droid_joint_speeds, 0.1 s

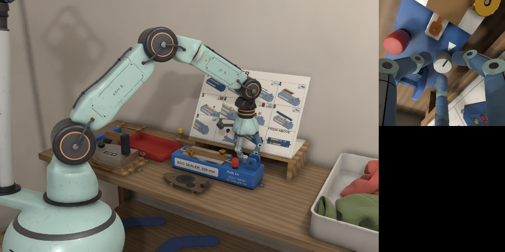R joints 47 34 83 9 56 -40, 375 -414 89, 0 0 -100, 98 -19 0, 34, tips 0 -25 146, 21 12 146, -22 13 146. Torso joints 204. Base. Camera -847 -668 665, 87 33 -35, 35 -94 -1

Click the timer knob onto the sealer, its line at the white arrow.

[0.01, -0.07, -0.03, -0.01, 0.11, 0.01, 0.76, 0.000, 0.000, 0.000, 0.000, 0.000, 0.000, 0.000, 0.000, 0.000, 0.000, 0.000, 0.000, 0.00]
